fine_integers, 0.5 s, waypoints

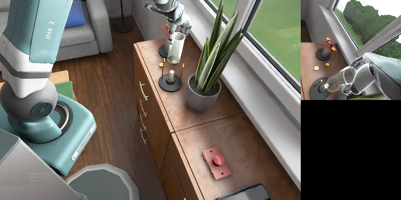R 615 -211 291, -1 -1 -100, 92 -39 0, 51, tips 15 13 124, 21 79 125, 4 80 126. Base. Camera -89 -353 810, 56 20 -80, 37 -93 3
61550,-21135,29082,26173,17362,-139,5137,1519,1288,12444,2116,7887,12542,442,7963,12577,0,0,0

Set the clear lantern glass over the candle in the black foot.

62005,-21142,18826,25748,17748,-486,3640,1566,2678,12265,2105,6924,12428,393,7500,12419,-8,-10,-5
